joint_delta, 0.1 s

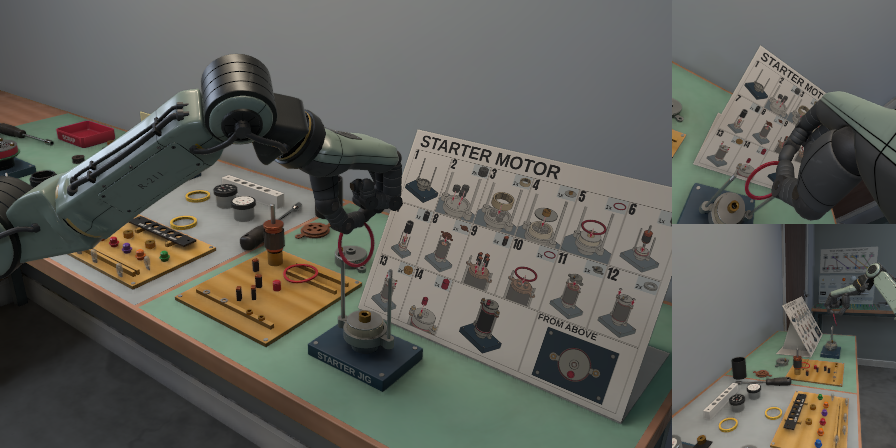R joints 3 25 99 33 -84 -35, 709 107 205, 18 16 -97, 73 64 24, 0, tips 22 49 129, 25 63 131, 8 53 78, -13 51 69. Torso joints 733. Base. Camera 764 -689 580, -10 90 -42, 99 11 -1

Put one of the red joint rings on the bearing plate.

R514534439557463415500t501505497i501496498m500500500r500499501 B500500500
